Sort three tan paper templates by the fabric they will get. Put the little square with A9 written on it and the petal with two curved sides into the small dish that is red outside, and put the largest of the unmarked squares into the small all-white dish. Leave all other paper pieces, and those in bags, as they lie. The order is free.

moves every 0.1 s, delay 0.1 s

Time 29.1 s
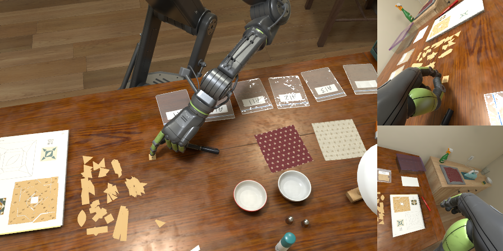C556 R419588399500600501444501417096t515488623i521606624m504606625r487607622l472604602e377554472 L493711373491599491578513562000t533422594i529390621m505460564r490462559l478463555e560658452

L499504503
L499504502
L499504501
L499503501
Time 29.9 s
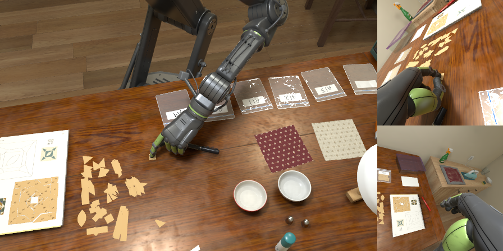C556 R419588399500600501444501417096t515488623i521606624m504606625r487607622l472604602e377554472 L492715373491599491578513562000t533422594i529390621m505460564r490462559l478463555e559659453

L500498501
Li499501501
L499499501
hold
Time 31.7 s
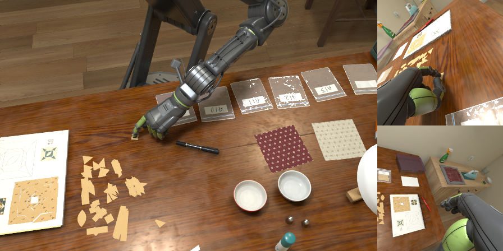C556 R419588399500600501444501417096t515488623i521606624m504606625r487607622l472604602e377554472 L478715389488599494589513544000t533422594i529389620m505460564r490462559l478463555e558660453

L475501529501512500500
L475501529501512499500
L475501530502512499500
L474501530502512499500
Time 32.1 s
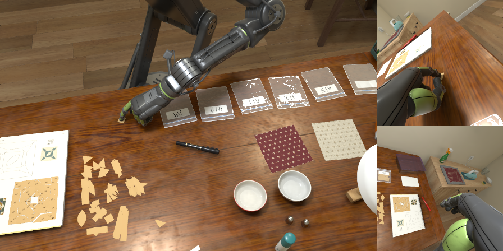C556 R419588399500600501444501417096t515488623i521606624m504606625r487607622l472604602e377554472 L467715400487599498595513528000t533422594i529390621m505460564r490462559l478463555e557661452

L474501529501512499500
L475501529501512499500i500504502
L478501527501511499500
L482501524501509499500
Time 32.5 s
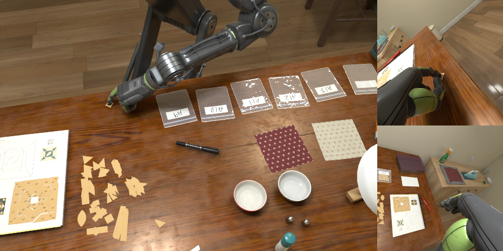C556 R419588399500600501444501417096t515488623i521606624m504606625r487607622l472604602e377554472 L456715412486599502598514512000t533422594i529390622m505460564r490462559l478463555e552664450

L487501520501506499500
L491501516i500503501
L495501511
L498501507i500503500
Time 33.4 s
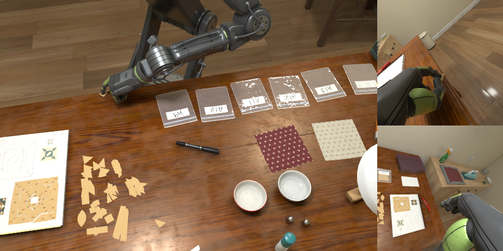C556 R419588399500600501444501417096t515488623i521606624m504606625r487607622l472604602e377554472 L451715420486599504599514505000t533422594i529391621m505460564r490462559l478463555e548667451

L502479488500498499500i500499500
L504472475500496500500i500498500
L507480463499493500500
L509492455499491499500i499499500
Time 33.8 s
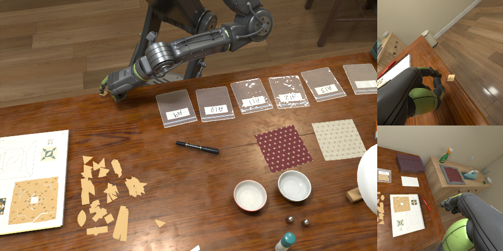C556 R419588399500600501444501417096t515488623i521606624m504606625r487607622l472604602e377554472 L452707414487599503599513508000t533422594i529391622m505460564r490462559l478463555e549666447

L509498452499490499500e494500486
L509499452499490499500
L509499453498490499500
L510499452498490499500
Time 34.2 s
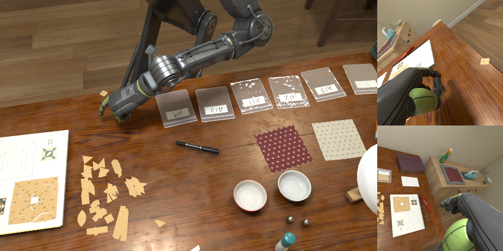C556 R419588399500600501444501417096t515488623i521606624m504606625r487607622l472604602e377554472 L456706393488599501597512522000t533422594i528390622m505460564r490462559l478463555e547665440

L510499452498490500500
L509499452498490500500
L509499452498489499500
L510499452499489499500
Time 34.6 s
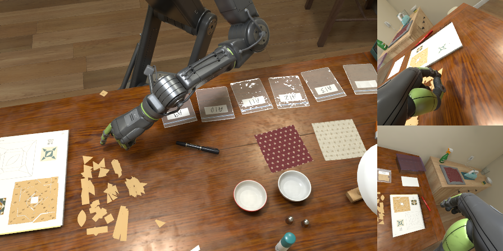C556 R419588399500600501444501417096t515488623i521606624m504606625r487607622l472604602e377554472 L460706372488599497592512536000t533422594i528390622m505460564r490462559l478463555e543664432

L510499452499490499500
L510498452498490499500
L510498453498490499500
L510499454498490500500
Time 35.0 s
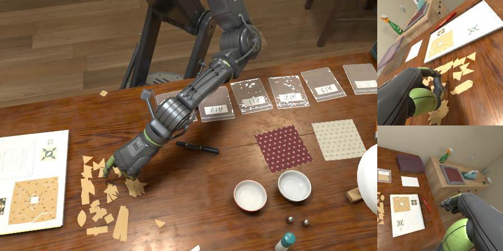C556 R419588399500600501444501417096t515488623i521606624m504606625r487607622l472604602e377554472 L465706350490599495586511550000t533422594i528390622m505460564r490462559l478463555e536662423

L509500458498491500500
L508502464498493499500
L505506477
L502508490
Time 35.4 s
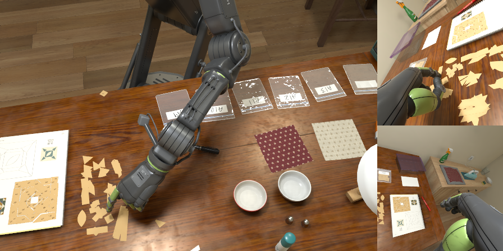C556 R419588399500600501444501417096t515488623i521606624m504606625r487607622l472604602e377554472 L468707331491599492578512561000t533422594i528390622m505460564r490462559l478463555e528659414

L501504498
L501500501
hold
hold
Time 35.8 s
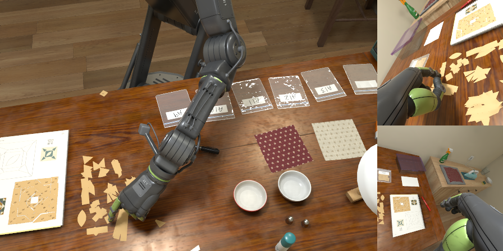C556 R419587399500600501444501417096t515488623i521606624m504606625r487607622l472604602e377554472 L469710328491599492578512561000t533422594i528390622m505460564r490462559l478463555e526659413

L495502504
L491505507
L492506508
L495506506
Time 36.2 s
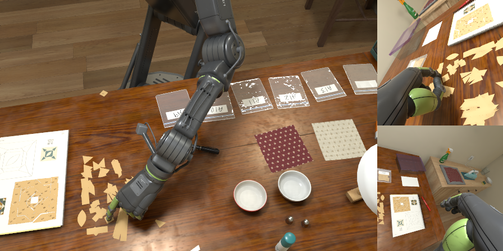C556 R419588399500600501444501417096t515488623i521606624m504606625r487607622l472604602e377554472 L467711329491599492578512561000t533422594i528390622m505460564r490462559l478463555e525660413

L497505504
L499503502
L500501501
L500500501
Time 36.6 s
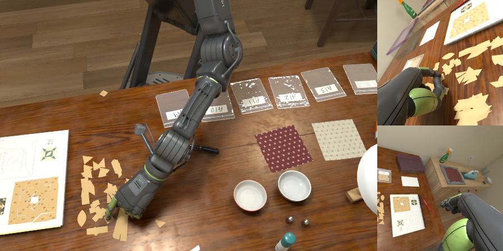C556 R419588399500600501444501417096t515488623i521606624m504606625r487607622l472604602e377554472 L466714330491599492578512561000t533422594i528390622m505460564r490462559l478463555e524661414

hold
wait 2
L500501501
L501503501
L503503505
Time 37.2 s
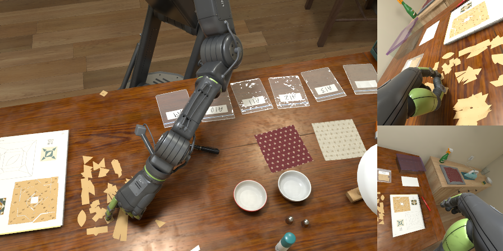C556 R419588399500600501444501417096t515488623i521606624m504606625r487607622l472604602e377554472 L466715330491599491578512561000t533422594i528390622m505460564r490462559l478463555e524661414

L504502508i500501500
L504501509
L504501510i501504501
L502501510i501505501
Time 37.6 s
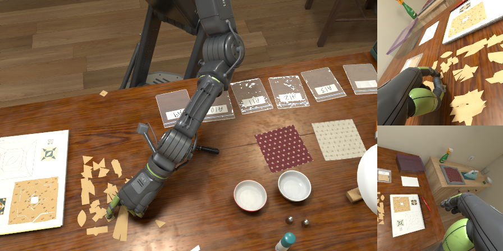C556 R419588399500600501444501417096t515488623i521606624m504606625r487607622l472604602e377554472 L467715332491599491578513561000t533422594i528387620m505460564r490462559l478463555e526662416

L500501511
L500501512i500505502
L501502512
L502502511
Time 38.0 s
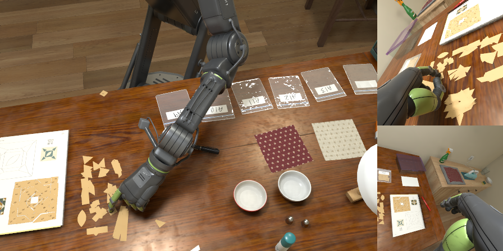C556 R419588399500600501444501417096t515488623i521606624m504606625r487607622l472604602e377554472 L468715336491599491578513561000t533422594i529389620m505460564r490462559l478463555e529663419

L503502511i500505502
L505502510
L507502510i500506503
L508502509
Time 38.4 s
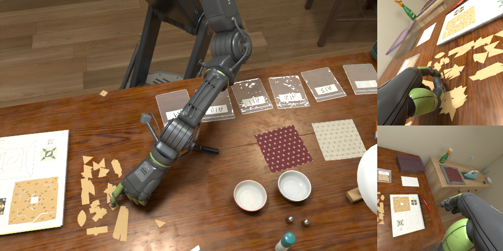C556 R419588399500600501444501417096t515488623i521606624m504606625r487607622l472604602e377554472 L469715339490599490578513561000t533422594i529388620m505460564r490462559l478463555e531664422

L508502508i500507503
L509502507
L510502507i500508502
L509502505i499508502
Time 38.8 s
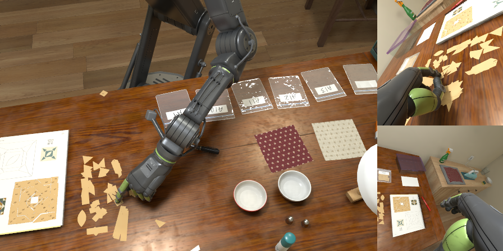C556 R419588399500600501444501417096t515488623i521606624m504606625r487607622l472604602e377554472 L472715341490599490578514561000t533422594i529389621m505460564r490462559l478463555e535664424

L509502503
L509502501
L509502499
L509502497
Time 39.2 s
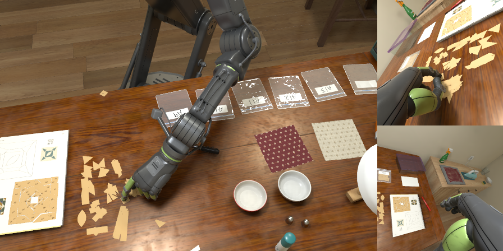C556 R419588399500600501444501417096t515488623i521606624m504606625r487607622l472604602e377554472 L475715342490599490578514561000t533422594i530391621m505460564r490462559l478463555e537663425

L510502497i498505502
L511502496
L513502496i498504502
L515501496
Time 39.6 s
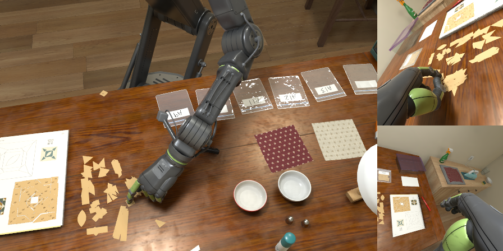C556 R419588399500600501444501417096t515488623i521606624m504606625r487607622l472604602e377554472 L479715340490599491578514561000t533422594i529391622m505460564r490462559l478463555e539662424

L517501499
L520502503501501498500i498504501
L524502507501503499500
L525502512502504499500
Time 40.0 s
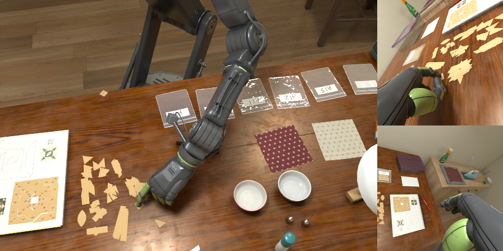C556 R419588399500600501444501417096t515488623i521606624m504606625r487607622l472604602e377554472 L486715339490599491578513561000t533422594i528391622m505460564r490462559l478463555e542660424

L523501517502505499500
L519501523501506499500
L514502528501506499500i501504501
L508502534501506499500
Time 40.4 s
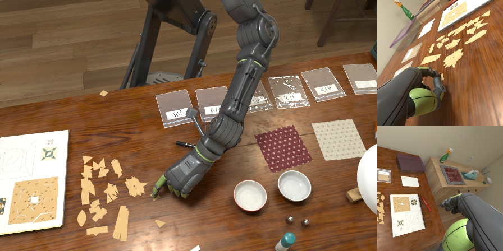C556 R419588399500600501444501417096t515488623i521606624m504606625r487607622l472604602e377554472 L495715345489599492583513555000t533422594i527391621m505460564r490462559l478463555e549657428

L502502539502507499500
L495502541502508499500
L490502540502508499500i501503502
L484502538502508499500i502503502
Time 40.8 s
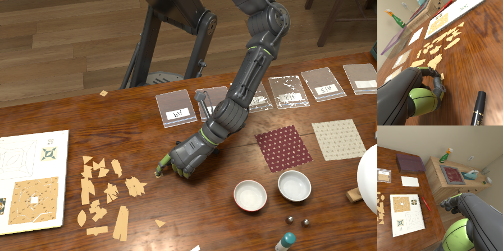C556 R419587399500600501444501417096t515488623i521606624m504606625r487607622l472604602e377554472 L496715360488599494587513547000t533422594i528391621m505460564r490462559l478463555e557656438

L479502536501508499500
L476502535501508500500
L474502534502508500500
L474502534502508499500
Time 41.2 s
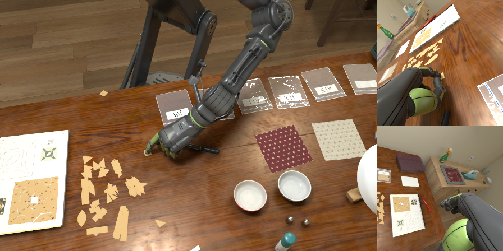C556 R419588399500600501444501417096t515488623i521606624m504606625r487607622l472604602e377554472 L488715374487599495592514537000t533422594i529390622m505460564r490462559l478463555e559656443

L474502534502507499500
L475502534501508499500i501503501
L477502535501508499500
L481501537501508499500i501503500
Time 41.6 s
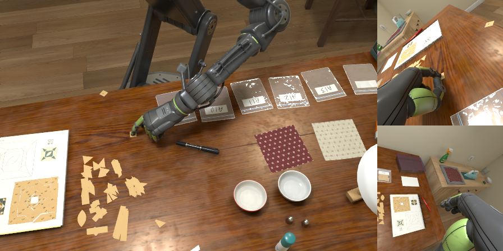C556 R419588399500600501444501417096t515488623i521606624m504606625r487607622l472604602e377554472 L477715388486599498595514527000t533422594i529391622m505460564r490462559l478463555e558658446

L485502539501508499500
L488502540502508499500
L489501541502508499500
L487501539501507500500i500502501
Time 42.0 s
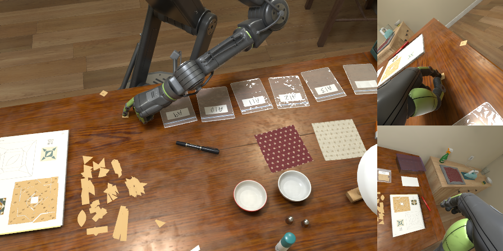C556 R419588399500600501444501417096t515488623i521606624m504606625r487607622l472604602e377554472 L470715403486599501598513517000t533422594i529391621m505460564r490462559l478463555e558659450

L485501536501507500500
L484501530501506499500
L485501523500505499500
L489501517
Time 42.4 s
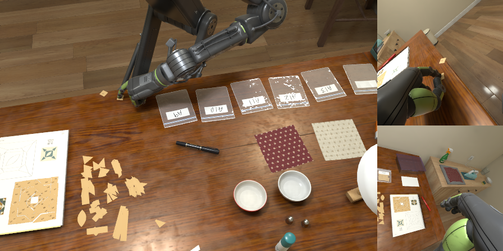C556 R419587399500600501444501417096t515488623i521606624m504606625r487607622l472604602e377554472 L464715417486599503599514507000t533422594i529391621m505460564r490462559l478463555e557661454

L492501512i500501501
L496501507
hold
hold
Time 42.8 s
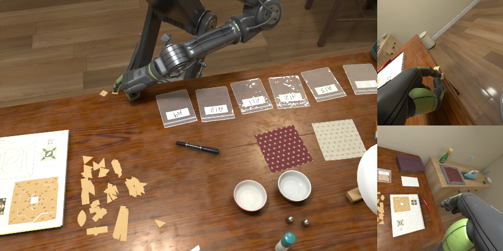C556 R419588399500600501444501417096t515488623i521606624m504606625r487607622l472604602e377554472 L460715422486599503599514505000t533422594i529390621m505460564r490462559l478463555e556663456

L500496502
L500490499
L498479488500498499500
L496472475500496499500i500499499
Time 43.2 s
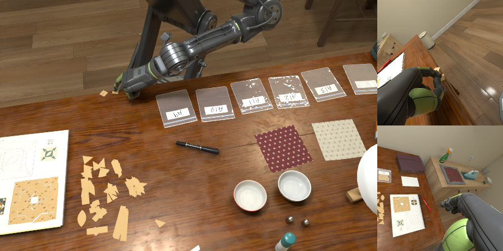C556 R419588399500600501444501417096t515488623i521606624m504606625r487607622l472604602e377554472 L460713422487599504599513505000t533422594i529391622m505460564r490462559l478463555e556662456

L496480463499493499500
L495493455499491500500
L494499451499490500500e481509482
L494499451499490499500
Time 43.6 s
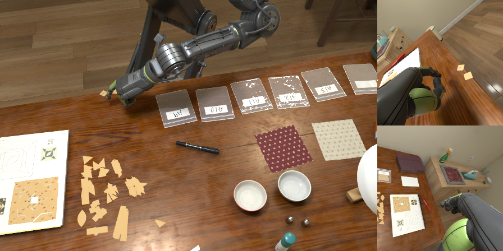C556 R419588399500600501444501417096t515488623i521606624m504606625r487607622l472604602e377554472 L459706407487599502598513515000t533422594i529391621m505460564r490462559l478463555e552663447

L495499452498490499500
L495499452498490499500
L495499451498490500500
L495499451498490500500
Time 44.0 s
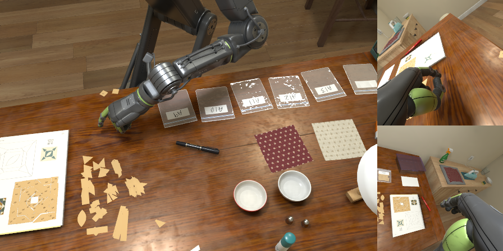C556 R419588399500600501444501417096t515488623i521606624m504606625r487607622l472604602e377554472 L456706384488599499595512529000t533422594i529391621m505460564r490462559l478463555e543666438

L495498452499489499500
L495498452499489499500
L495499452498490499500
L495499452498490499500
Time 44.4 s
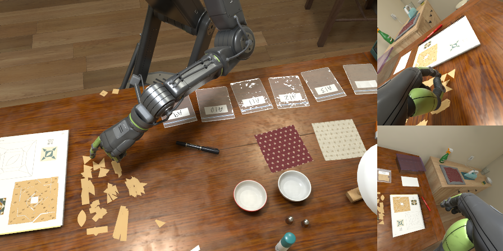C556 R419588399500600501444501417096t515488623i521606624m504606625r487607622l472604602e377554472 L454706362489599496589512544000t533422594i529391621m505460564r490462559l478463555e533667428

L495498452498490499500
L495498452498490500500
L496500457498491500500
L497502464498493499500
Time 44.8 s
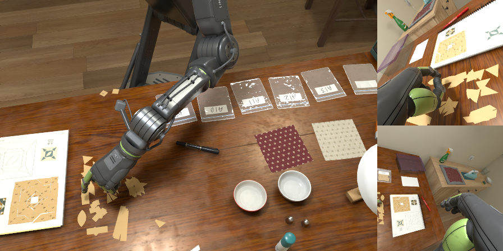C556 R419588399500600501444501417096t515488623i521606624m504606625r487607622l472604602e377554472 L451706341490599494582511557000t533422594i529391621m505460564r490462559l478463555e521664417

L498505477
L499507489
L500505497
hold
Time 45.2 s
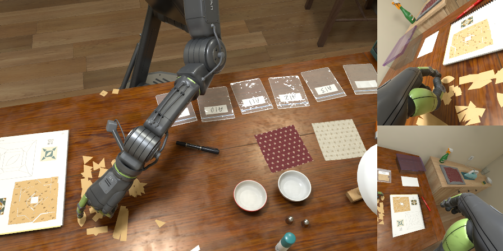C556 R418588399500600501444501417096t515488623i521606624m504606625r487607622l472604602e377554472 L450709329492599492578511561000t533422594i529391621m505460564r490462559l478463555e513660411

hold
hold
L498503503
L496507505
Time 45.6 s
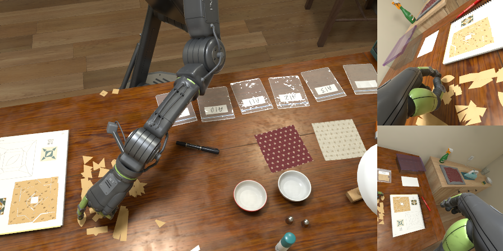C556 R419587399500600501444501417096t515488623i521606624m504606625r487607622l472604602e377554472 L450710329491599492578512561000t533422594i529391621m505460564r490462559l478463555e513660411

L496508505
L497506503
L499505502
L500503501
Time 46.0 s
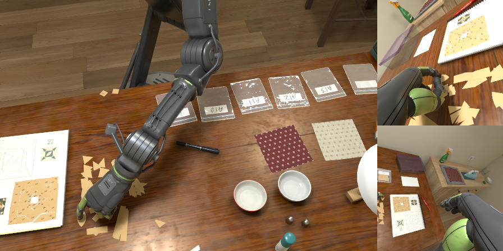C556 R419588399500600501444501417096t515488623i521606624m504606625r487607622l472604602e377554472 L448714330491599492578512561000t533422594i529391621m505460564r490462559l478463555e511661412

L500501501
L500500501
hold
hold
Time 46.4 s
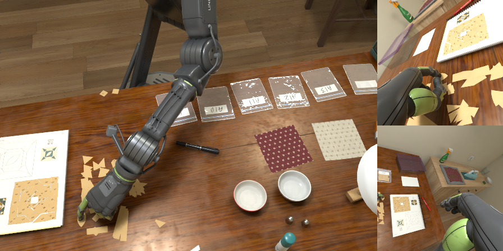C556 R419588399500600501444501417096t515488623i521606624m504606625r487607622l472604602e377554472 L449715330491599492578512561000t533422594i529390621m505460564r490462559l478463555e511661412

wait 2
L500500501i499500501
L500502501
L497502503
L493502506
L489501510i500502501
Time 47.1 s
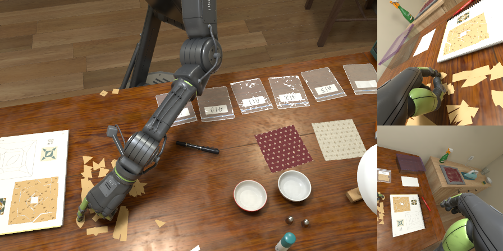C556 R419587399500600501444501417096t515488623i521606624m504606625r487607622l472604602e377554472 L448715330491599491578513561000t533422594i528388621m505460564r490462559l478463555e511662412

L487501514i501503501
L488501518
L491501522i501504501
L493501524i501504501
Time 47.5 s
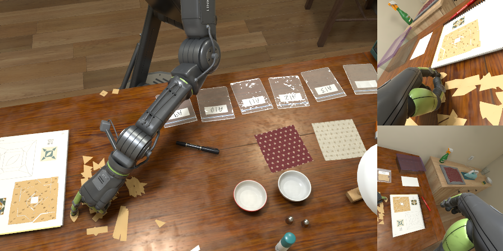C556 R418588399500600501444501417096t515488623i521606624m504606625r487607622l472604602e377554472 L443715335491599491578513561000t533422594i528388621m505460564r490462559l478463555e510664415

L494501525
L495502526i501504501
L496502526
L496502525i501504501
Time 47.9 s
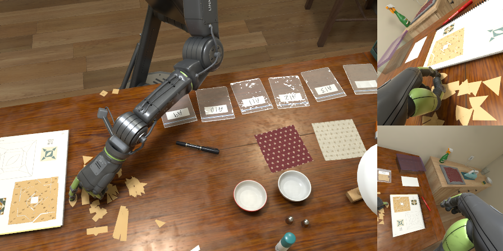C556 R419587399500600501444501417096t515488623i521606624m504606625r487607622l472604602e377554472 L441715344491599491578513562000t533422594i528389621m505460564r490462559l478463555e513668421

L496502524501501500500
L496502523
L497501522i501504502
L497501521i501505502
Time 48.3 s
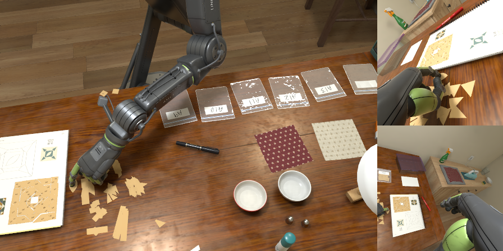C556 R419588399500600501444501417096t515488623i521606624m504606625r487607622l472604602e377554472 L440715353490599491578514562000t533422594i529390621m505460564r490462559l478463555e515671427

L497501520i501504502
L497502519
L498502519
L498502521i500504501
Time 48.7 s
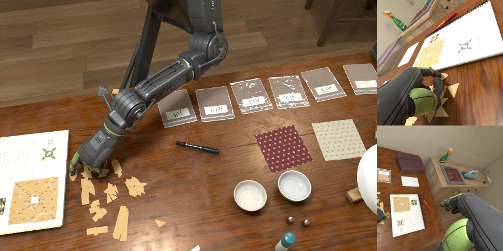C556 R419588399500600501444501417096t515488623i521606624m504606625r487607622l472604602e377554472 L439715361490599491577513562000t533422594i529390621m505460564r490462559l478463555e517673432

L498502524
L497502526
L496502526
L497502525
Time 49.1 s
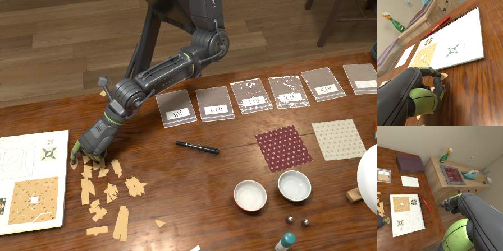C556 R419588399500600501444501417096t515488623i521606624m504606625r487607622l472604602e377554472 L438715370490599491577513562000t533422594i529390621m505460564r490462559l478463555e518676439

L499502525
L503502525501503499500
L508502525501506499500
L511502524502509499500i500504502
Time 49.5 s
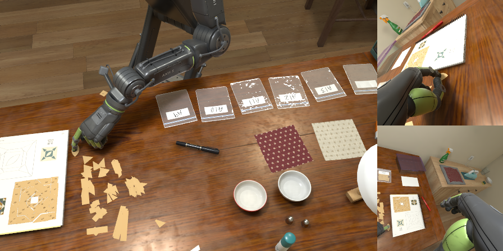C556 R418588399500600501444501417096t515488623i521606624m504606625r487607622l472604602e377554472 L437715380490599491578514561000t533422594i529390621m505460564r490462559l478463555e521677445

L512502525502512499500
L511502525502513499500
L509502525502513499500
L507502525502513499500
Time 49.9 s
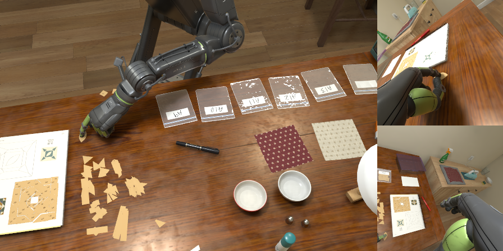C556 R419588399500600501444501417096t515488623i521606624m504606625r487607622l472604602e377554472 L442715389488599494587513548000t533422594i529389621m505460564r490462559l478463555e531674446

L504502525502513499500
L501503525502513499500
L498503525502514499500i500505501
L497502524502514499500
